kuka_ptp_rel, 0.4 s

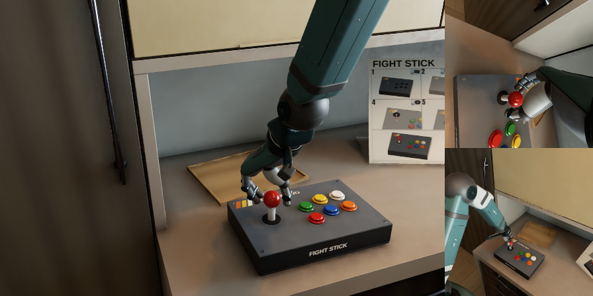R joints 10 31 121 -5 -34, 549 -94 104, -6 -33 -94, 94 29 -16, 49, tips 15 15 125, 24 79 126, 7 78 125. Torso joints 616. Camera 78 362 519, 73 -53 -42, -60 -80 -4

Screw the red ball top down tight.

PTP_REL {A1 -2.60, A2 1.40, A3 -4.61, A4 13.14, A5 -42.45}
GRIP(47.9)
SET_thumb({thumb_x 0.1, thumb_y 1.2, thumb_z 0.0})
